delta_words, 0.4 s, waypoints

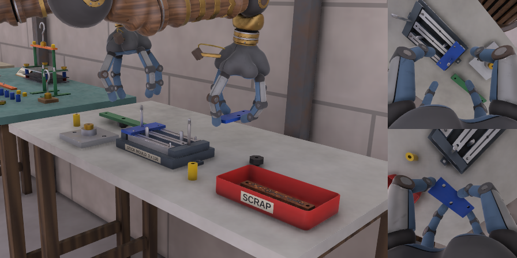R 109 263 1088, -7 99 11, 72 -2 69, 118, tips 0 -65 179, 29 1 171, 0 73 179, -30 1 172. L -161 241 1240, 14 98 -13, -75 1 -66, 124, tips 0 70 179, 67 0 179, 0 -74 179, -67 0 179. Camera 392, 1 27 96, 100 -2 0

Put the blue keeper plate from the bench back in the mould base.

R left 61 up 15 away 8 tipright 1 close 15t500527494i498500500m499462492r504500499 L left 87 down 11 away 19 tipaway 5 cw 10 tipleft 3 close 35t500481500i480500500m500519500r519500500
